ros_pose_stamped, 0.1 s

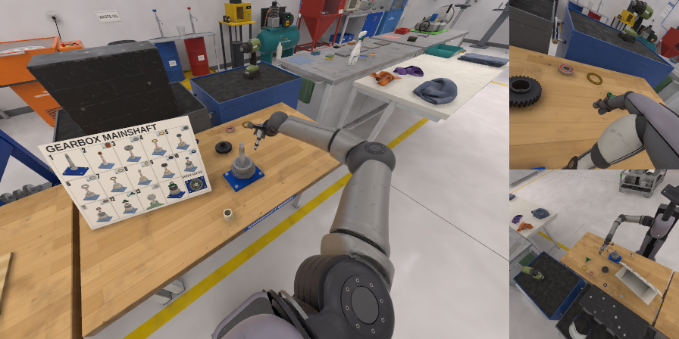R 603 -398 106, 24 30 -92, 79 -61 1, 81, tips 13 -11 103, 20 89 104, 5 90 105, -8 34 56. Base. Head -35 48. Camera 115 -48 580, 55 -38 -74, -58 -82 0
pose: {position: {x: 0.6031, y: -0.3979, z: 0.1064}, orientation: {x: -0.878, y: -0.435, z: -0.180, w: 0.083}}
gripper: {position: 0.0806}
thumb: {thumb_x: 0.0125, thumb_y: -0.0109, thumb_z: 0.1031}
index: {index_x: 0.0199, index_y: 0.0891, index_z: 0.1043}
middle: {middle_x: 0.0052, middle_y: 0.0900, middle_z: 0.1051}
ring: {ring_x: -0.0082, ring_y: 0.0336, ring_z: 0.0555}
base: {forward: 0.0000, left: 0.0000, turn_left: 0.000}
head: {pan: -0.613, tilt: 0.837}

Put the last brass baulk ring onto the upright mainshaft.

pose: {position: {x: 0.6170, y: -0.4071, z: 0.0854}, orientation: {x: -0.904, y: -0.376, z: -0.186, w: 0.077}}
thumb: {thumb_x: 0.0125, thumb_y: -0.0112, thumb_z: 0.1032}
index: {index_x: 0.0199, index_y: 0.0892, index_z: 0.1044}
middle: {middle_x: 0.0052, middle_y: 0.0899, middle_z: 0.1051}
ring: {ring_x: -0.0082, ring_y: 0.0336, ring_z: 0.0556}
base: {forward: -0.0001, left: -0.0002, turn_left: 0.000}
head: {pan: -0.610, tilt: 0.836}
